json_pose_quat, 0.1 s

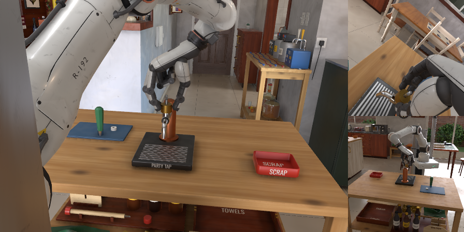R 539 -363 176, 0 0 -100, 36 93 0, 31, tips 23 41 177, 35 93 178, 8 93 177, -14 61 79, -31 60 72. Camera -264 -118 443, 89 -30 -34, -31 -95 3
{"arm": {"position": [0.539, -0.363, 0.176], "rotation": [0.001, -0.185, -0.983, 0.000], "gripper": 0.031, "thumb": [0.023, 0.041, 0.177], "index": [0.035, 0.093, 0.178], "middle": [0.008, 0.093, 0.177], "ring": [-0.014, 0.061, 0.079], "little": [-0.031, 0.060, 0.072]}}

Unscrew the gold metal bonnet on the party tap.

{"arm": {"rotation": [0.002, -0.186, -0.983, 0.000], "gripper": 0.040, "thumb": [0.022, 0.037, 0.177], "index": [0.034, 0.097, 0.178], "middle": [0.008, 0.097, 0.177], "ring": [-0.014, 0.059, 0.085], "little": [-0.031, 0.058, 0.076]}}
